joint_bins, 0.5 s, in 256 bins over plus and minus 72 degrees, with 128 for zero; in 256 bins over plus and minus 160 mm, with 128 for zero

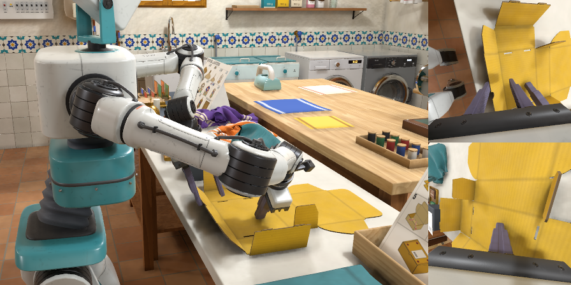R joints 72 41 -92 94 -80 50 -137, 470 -56 16, 1 57 -82, 1 -82 -57, 0. L joints 95 9 -107 121 -110 80 26, 342 -3 64, 30 0 -95, 95 -1 30, 55. Torso joints 351. Base. Camera 1 -1149 578, 28 91 -29, 96 -29 1

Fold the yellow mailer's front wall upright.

128 128 128 128 128 128 128 0 131 132 131 115 132 125 111 108 128 128 128 128
